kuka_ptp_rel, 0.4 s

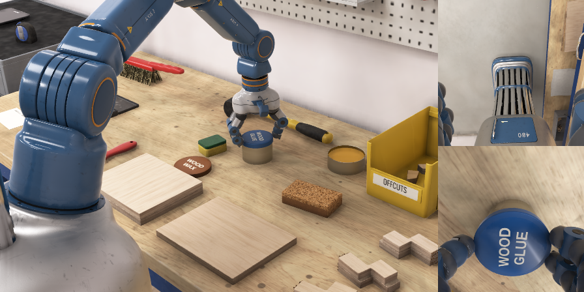R joints 59 49 -29 72 23 44 -144, 175 -711 966, 0 -1 -100, 58 82 -1, 69, tips 0 -46 116, 15 45 117, -15 46 118. L joints -31 43 -10 77 -12 69 119, 517 -7 1237, 0 0 -100, 0 -100 0, 115, tips 0 72 116, 15 -71 117, -15 -71 117. Torso joints 348. Camera -808 265 1656, 67 -58 -46, -68 -73 -6

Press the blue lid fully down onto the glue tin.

R: PTP_REL {A1 0.43, A2 0.52, A3 0.28, A4 -0.78, A5 0.12, A6 0.51, A7 -0.12}
R: GRIP(53.6)
R: SET_thumb({thumb_x 0.0, thumb_y 5.9, thumb_z -1.2})
R: SET_index({index_x 1.4, index_y -4.6, index_z 0.2})
R: SET_middle({middle_x -0.6, middle_y -4.5, middle_z -0.8})
L: PTP_REL {A1 -0.03, A2 0.07, A3 0.00, A4 -0.09, A5 0.00, A6 0.05, A7 0.03}
